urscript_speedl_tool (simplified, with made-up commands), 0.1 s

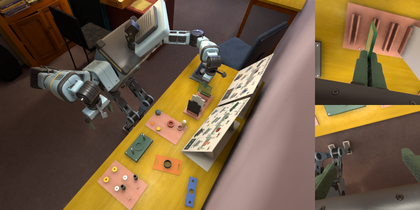R -283 779 452, 0 100 0, -58 0 -81, 110. L 320 975 819, -4 100 -5, -58 -7 -81, 3. Base. Camera 1112, -1 83 56, 100 1 0

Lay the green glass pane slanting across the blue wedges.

right: speedl(in_tool([0.000, 0.000, 0.000, 0.00, 0.00, 0.00]), a=5)
right: rq_move(0)
left: speedl(in_tool([-0.092, -0.185, -0.039, -0.61, 0.01, 0.00]), a=5)
left: rq_move(255)
set_base([0.000, 0.000, 0.00])
